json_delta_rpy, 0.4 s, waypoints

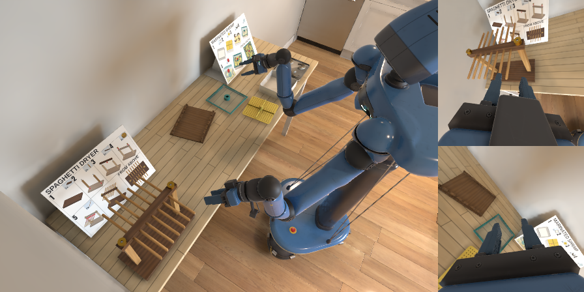R 611 -269 318, 81 -8 -57, 40 -63 66, 44. L 571 489 340, 81 8 -58, -28 -82 -50, 40. Base. Camera 468 904 1234, 12 -58 -81, -97 -25 4

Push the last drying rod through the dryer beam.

{"done": true}
